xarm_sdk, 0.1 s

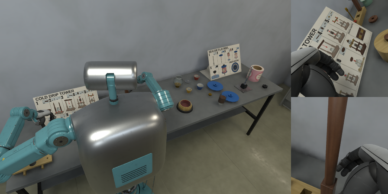R 615 -258 156, 1 54 -84, 100 -1 0, 55, tips 15 10 124, 21 80 126, 4 81 126. L 403 340 222, 1 0 -100, -76 65 0, 45, tips 15 -17 125, 21 -77 126, 4 -77 125. Base. Camera -526 133 1104, 68 -33 -65, -42 -91 2
right.set_servo_cartesian([615.3, -257.6, 155.7, 179.8, -32.8, 89.8])
right.set_gripper_position(487)
right.move_thumb(15.0, 10.3, 124.2)
right.move_index(21.0, 80.2, 125.6)
right.move_middle(3.8, 80.5, 125.7)
left.set_servo_cartesian([403.1, 340.2, 221.7, -179.7, 0.1, -130.3])
left.set_gripper_position(398)
left.move_thumb(15.4, -16.8, 124.6)
left.move_index(21.3, -76.7, 126.0)
left.move_middle(3.8, -76.9, 125.0)
base.move(0.0, 0.0, 0.0)

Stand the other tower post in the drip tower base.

right.set_servo_cartesian([615.1, -245.0, 137.7, 179.7, -32.8, 89.8])
right.set_gripper_position(433)
right.move_thumb(15.0, 14.1, 124.2)
right.move_index(21.0, 78.0, 125.6)
right.move_middle(3.8, 78.3, 125.7)
left.set_servo_cartesian([403.1, 340.2, 221.9, -179.7, 0.2, -130.3])
left.set_gripper_position(396)
left.move_thumb(15.5, -16.9, 124.6)
left.move_index(21.3, -76.8, 125.9)
left.move_middle(3.9, -76.9, 125.0)
base.move(0.0, -0.1, 0.0)
